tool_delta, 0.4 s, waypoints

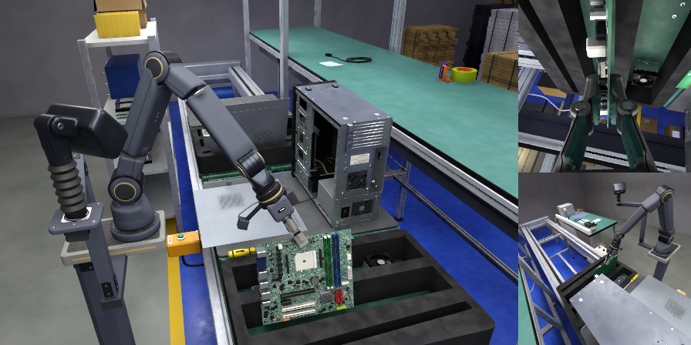R 79 584 776, 49 87 -8, -22 21 95, 7. Camera 742, -2 46 89, 100 4 0

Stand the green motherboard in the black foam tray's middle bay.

R515515528500501500493
